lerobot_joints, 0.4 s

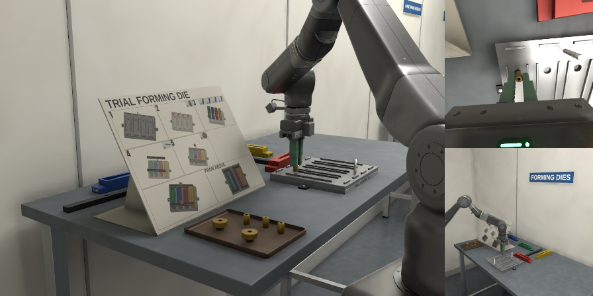R joints 22 57 58 0 65 -36, 631 -296 57, 0 0 -100, 24 -97 0, 12. Torso joints 483. Base. Camera -199 644 358, 76 -62 -21, -63 -77 0
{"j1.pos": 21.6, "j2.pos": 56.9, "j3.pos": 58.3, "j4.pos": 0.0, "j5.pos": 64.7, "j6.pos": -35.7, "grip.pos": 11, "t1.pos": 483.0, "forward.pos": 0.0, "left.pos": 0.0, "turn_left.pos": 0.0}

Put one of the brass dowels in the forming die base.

{"j1.pos": 21.4, "j2.pos": 56.8, "j3.pos": 58.4, "j4.pos": 0.0, "j5.pos": 64.6, "j6.pos": -35.6, "grip.pos": 0, "t1.pos": 482.9, "forward.pos": 0.0, "left.pos": 0.0, "turn_left.pos": 0.0}
